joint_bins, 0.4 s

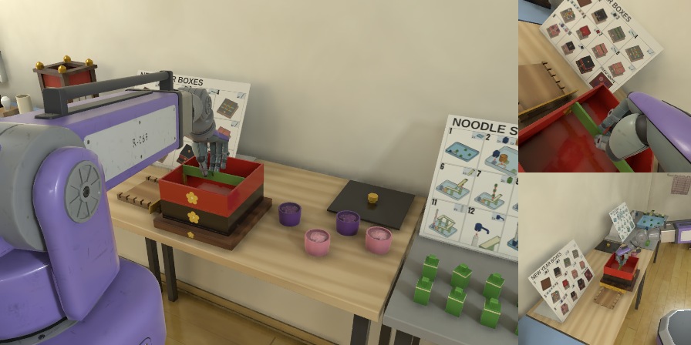R joints -17 80 57 0 -45 0, 653 195 132, -3 -2 -100, 96 28 -4, 0, tips 15 40 122, 21 56 121, 3 52 122, -12 49 119, -28 52 106. Torso joints 691. Base. Camera -148 -381 619, 79 42 -45, 47 -88 0

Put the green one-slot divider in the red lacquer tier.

128 127 130 128 129 128 0 128 128 128 128 128 128 128 128 128 128 128 128 128 128 128 128 128 128 128
